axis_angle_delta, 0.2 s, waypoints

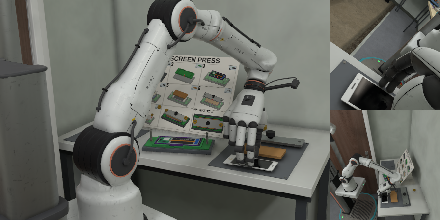R 534 -82 31, -2 0 -100, -97 -24 2, 56, tips 22 28 177, 34 105 178, 9 105 178, -14 57 94, -31 56 85. Base. Camera -497 -710 519, 70 66 -27, 68 -73 -3

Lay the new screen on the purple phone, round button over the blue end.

position: 0.0 0.0 -0.4; rotation: 0.80 -0.56 0.24 0.1; gripper: 5.0; thumb: 0.0 0.4 0.0; index: 0.0 -0.4 0.0; middle: 0.0 -0.4 0.0; ring: 0.0 0.0 0.0; little: 0.0 0.0 0.0
base: 0.0 0.0 0.0
